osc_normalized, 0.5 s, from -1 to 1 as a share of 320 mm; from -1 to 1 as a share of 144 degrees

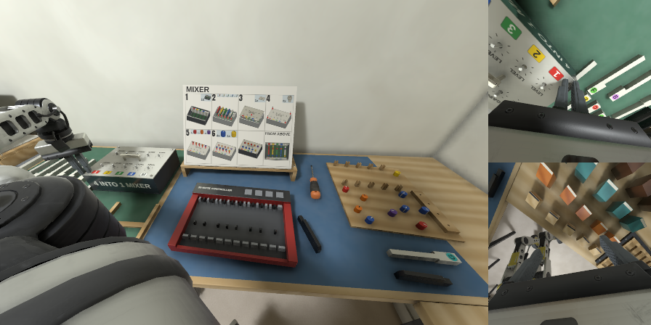R 294 -407 248, 0 0 -100, 0 -100 0, 110. L 82 762 98, 0 0 -100, -95 30 0, 8. Base. Head 40 37. Camera 106 56 461, 61 51 -61, 64 -77 0

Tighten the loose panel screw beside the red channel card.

[0.000, 0.000, 0.000, 0.000, 0.000, 0.000, -1.00, 0.002, 0.003, 0.000, 0.001, 0.001, 0.324, 0.59, 0.000, 0.000, 0.000, 0.000, 0.000]
